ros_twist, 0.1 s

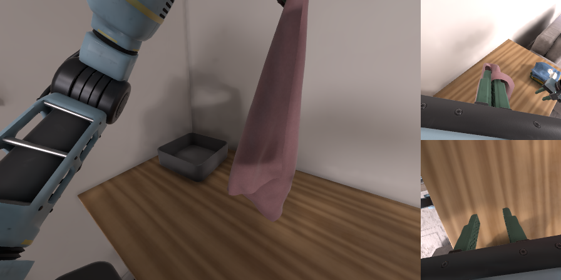R 406 -153 924, 21 14 -97, 98 -2 21, 40. L 556 125 1303, 57 -64 -52, -80 -58 -16, 3. Base. Head 35 25. Camera 235 52 1187, 74 52 -42, 57 -82 0

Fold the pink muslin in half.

right_twist: {linear: {x: 0.000, y: 0.000, z: 0.000}, angular: {x: 0.00, y: 0.00, z: 0.00}}
right_gripper: {position: 0.040}
left_twist: {linear: {x: 0.000, y: 0.000, z: 0.000}, angular: {x: -0.03, y: 0.00, z: 0.01}}
left_gripper: {position: 0.000}
cmd_vel: {linear: {x: 0.000, y: 0.000}, angular: {z: 0.00}}
head: {pan: 0.00, tilt: 0.00}
